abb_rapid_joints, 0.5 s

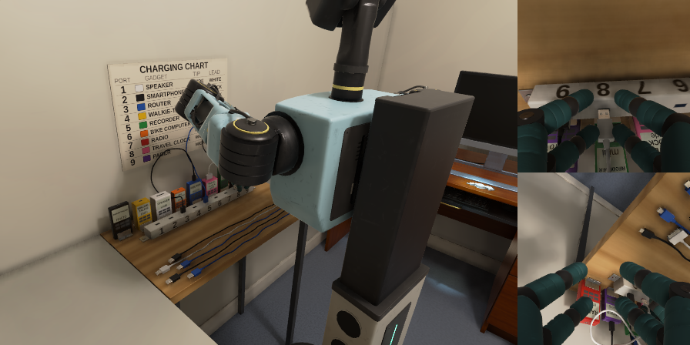R joints 97 90 -106 128 87 -59 -96, 422 -283 135, 30 28 -91, -69 73 0, 27, tips 19 -22 131, 19 22 131, -19 18 131, -19 -18 131. L joints 98 -9 -120 81 79 -68 12, 480 -72 59, 39 11 -92, -13 99 7, 17, tips 18 17 131, 19 -17 131, -19 -12 130, -19 16 131. Torso joints 692. Base. Camera -322 557 579, 68 -60 -42, -65 -76 5
T_ROB_R: MoveAbsJ [97.3,89.7,-105.9,128.1,86.7,-58.7,-95.6], vmax, fine, tool0;
T_ROB_R: g_MoveTo 27.3;
T_ROB_R: Set_thumb [18.6,-21.7,130.8];
T_ROB_R: Set_index [18.6,21.8,131.1];
T_ROB_R: Set_middle [-18.6,18.3,131.2];
T_ROB_R: Set_ring [-18.6,-18.3,131.4];
T_ROB_L: MoveAbsJ [97.9,-8.7,-119.8,80.9,78.6,-67.7,11.6], vmax, fine, tool0;
T_ROB_L: g_MoveTo 17.3;
T_ROB_L: Set_thumb [18.5,16.8,131.1];
T_ROB_L: Set_index [18.6,-16.8,131.1];
T_ROB_L: Set_middle [-18.6,-11.6,129.9];
T_ROB_L: Set_ring [-18.6,16.0,131.5];
Set_torso [691.5];
Set_base [0.0,0.0,0.0];

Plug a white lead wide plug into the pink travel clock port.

T_ROB_R: g_MoveTo 27.5;
T_ROB_R: Set_index [18.6,21.7,131.2];
T_ROB_R: Set_middle [-18.6,18.1,131.1];
T_ROB_R: Set_ring [-18.6,-18.2,131.5];
T_ROB_L: MoveAbsJ [96.1,-9.1,-120.2,78.3,78.7,-67.2,10.5], vmax, fine, tool0;
T_ROB_L: g_MoveTo 17.5;
T_ROB_L: Set_thumb [18.5,16.9,131.2];
T_ROB_L: Set_index [18.6,-17.0,131.2];
T_ROB_L: Set_middle [-19.6,-1.5,125.7];
T_ROB_L: Set_ring [-22.6,5.9,127.9];
Set_base [0.0,-0.1,0.0];
